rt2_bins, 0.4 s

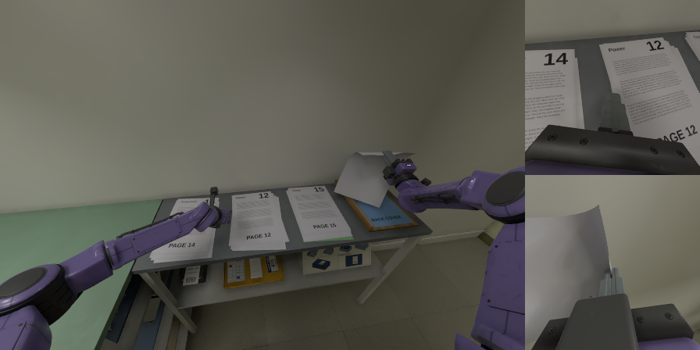R 669 -594 1162, 96 -16 21, -21 4 98, 2. L 658 65 932, 64 -27 -72, -39 -92 0, 0. Base. Camera 136 -13 1510, 80 -12 -59, -15 -99 0

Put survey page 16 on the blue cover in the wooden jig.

0 96 105 87 129 144 139 255 128 128 128 128 128 128 255 128 128 128
